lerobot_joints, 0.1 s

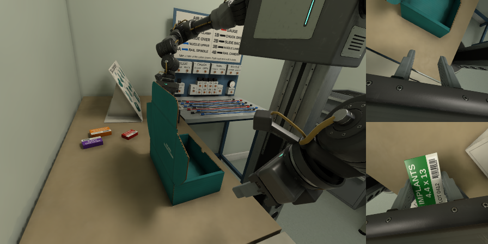R joints 53 65 -84 118 -55 -25 83, 387 -351 105, 16 18 -97, 74 -68 0, 51. L joints 78 58 -111 107 -37 11 58, 440 268 157, -1 -57 -82, -97 -19 14, 45. Torso joints 930. Base. Camera 690 432 394, -43 -80 -41, -90 43 10
{"right_j1.pos": 52.9, "right_j2.pos": 65.4, "right_j3.pos": -84.3, "right_j4.pos": 118.2, "right_j5.pos": -55.4, "right_j6.pos": -25.2, "right_j7.pos": 83.4, "right_grip.pos": 46, "left_j1.pos": 78.3, "left_j2.pos": 58.3, "left_j3.pos": -110.9, "left_j4.pos": 106.6, "left_j5.pos": -37.4, "left_j6.pos": 10.9, "left_j7.pos": 58.4, "left_grip.pos": 41, "t1.pos": 930.5, "forward.pos": 0.0, "left.pos": 0.0, "turn_left.pos": 0.0}

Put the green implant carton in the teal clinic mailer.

{"right_j1.pos": 55.4, "right_j2.pos": 55.9, "right_j3.pos": -84.8, "right_j4.pos": 118.3, "right_j5.pos": -61.3, "right_j6.pos": -27.5, "right_j7.pos": 85.6, "right_grip.pos": 42, "left_j1.pos": 78.2, "left_j2.pos": 58.3, "left_j3.pos": -110.9, "left_j4.pos": 106.5, "left_j5.pos": -37.3, "left_j6.pos": 11.0, "left_j7.pos": 58.3, "left_grip.pos": 41, "t1.pos": 931.0, "forward.pos": -0.1, "left.pos": 0.0, "turn_left.pos": 0.0}
